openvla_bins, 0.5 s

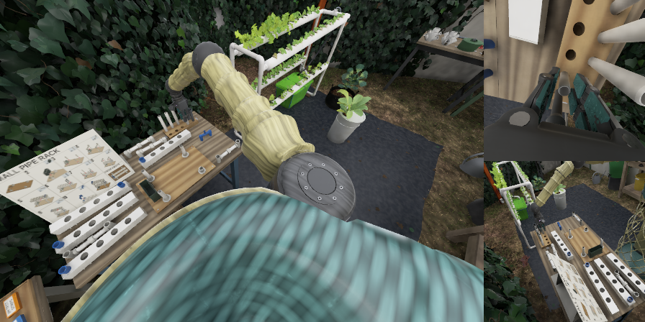R -394 -304 1121, 0 55 83, -72 -58 38, 28. Base. Camera 852, 0 -55 -83

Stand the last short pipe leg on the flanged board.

128 129 129 128 128 128 1 128 128 128
